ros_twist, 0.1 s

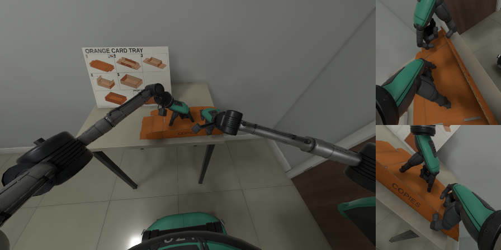R 505 -132 42, 20 2 -98, 97 17 20, 28, tips 17 17 107, 16 76 108, 6 44 75, -10 41 66, -22 39 60. L 560 -29 11, 1 2 -100, -12 99 1, 72, tips 15 12 123, 14 -107 123, 6 -43 75, -10 -40 66, -21 -39 60. Camera 134 -8 491, 65 -8 -76, -10 -99 1

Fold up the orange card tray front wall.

right_twist: {linear: {x: 0.073, y: 0.003, z: -0.026}, angular: {x: -0.01, y: 0.14, z: 0.00}}
right_gripper: {position: 0.027}
right_thumb: {thumb_x: 0.000, thumb_y: 0.011, thumb_z: -0.003}
right_index: {index_x: 0.000, index_y: 0.000, index_z: 0.000}
right_middle: {middle_x: 0.000, middle_y: 0.000, middle_z: 0.000}
right_ring: {ring_x: 0.000, ring_y: 0.000, ring_z: 0.000}
right_little: {little_x: 0.000, little_y: 0.000, little_z: 0.000}
left_twist: {linear: {x: 0.000, y: 0.000, z: 0.000}, angular: {x: 0.00, y: 0.00, z: 0.00}}
left_gripper: {position: 0.057}
left_thumb: {thumb_x: 0.000, thumb_y: 0.000, thumb_z: 0.000}
left_index: {index_x: 0.000, index_y: 0.000, index_z: 0.000}
left_middle: {middle_x: 0.000, middle_y: 0.000, middle_z: 0.000}
left_ring: {ring_x: 0.000, ring_y: 0.000, ring_z: 0.000}
left_little: {little_x: 0.000, little_y: 0.000, little_z: 0.000}
